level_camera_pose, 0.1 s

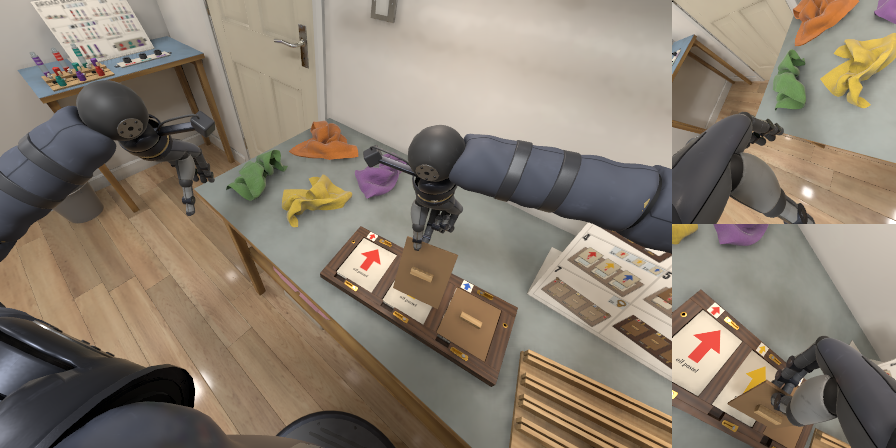R 166 436 334, -7 93 -36, 55 33 76, 0, tips 15 38 124, 23 53 125, 6 53 125, -10 43 56, -22 42 51. L -280 385 423, 1 99 -15, 6 -16 -99, 96, tips 15 12 123, 21 -106 124, 4 -106 125, -13 -107 122, -28 -104 102. Base. Camera 611, 0 75 66, 100 0 0
R541609333493593464555533576000t500500500i500500500m500500500r500500500l500500500 L430596356501599485506484401096t500500500i500500500m500500500r500500500l500500500 B500500500

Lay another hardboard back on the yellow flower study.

R540613333493593465554533577000t501512496i499494498m499494497
